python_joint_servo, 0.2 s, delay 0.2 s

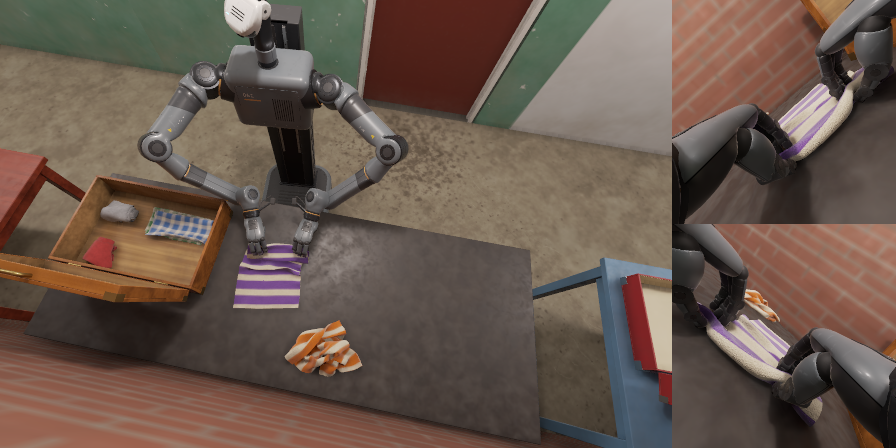R joints 73 44 -118 105 -19 -60 131, 548 -8 784, 44 14 -89, 86 24 46, 11, tips 17 31 124, 24 57 125, 6 60 125, -14 63 121. L joints 62 65 -112 111 -32 -52 130, 538 135 783, 44 -10 -89, -87 19 -45, 12, tips 17 -31 123, 25 -60 125, 6 -59 125, -14 -63 121. Torso joints 619. Base. Camera 930 287 1999, -39 -1 -92, -9 100 3
right.servo_j([1.274, 0.765, -2.064, 1.834, -0.338, -1.047, 2.279])
right.gripper.move(0.011)
right.move_thumb(0.017, 0.031, 0.124)
right.move_index(0.024, 0.057, 0.125)
right.move_middle(0.006, 0.060, 0.125)
right.move_ring(-0.014, 0.063, 0.121)
left.servo_j([1.086, 1.139, -1.962, 1.944, -0.562, -0.908, 2.267])
left.gripper.move(0.012)
left.move_thumb(0.017, -0.031, 0.123)
left.move_index(0.025, -0.060, 0.125)
left.move_middle(0.006, -0.059, 0.125)
left.move_ring(-0.014, -0.063, 0.121)
torso.move(0.619)
base.move(0.000, 0.000, 0.000)

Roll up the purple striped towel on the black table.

right.servo_j([1.289, 0.755, -2.075, 1.813, -0.332, -1.036, 2.297])
right.gripper.move(0.000)
right.move_thumb(0.017, 0.032, 0.123)
right.move_index(0.024, 0.050, 0.125)
right.move_middle(0.006, 0.052, 0.125)
right.move_ring(-0.014, 0.057, 0.121)
left.servo_j([1.086, 1.126, -1.957, 1.923, -0.559, -0.901, 2.271])
left.gripper.move(0.000)
left.move_thumb(0.017, -0.038, 0.123)
left.move_index(0.023, -0.051, 0.125)
left.move_middle(0.006, -0.050, 0.124)
left.move_ring(-0.014, -0.057, 0.121)
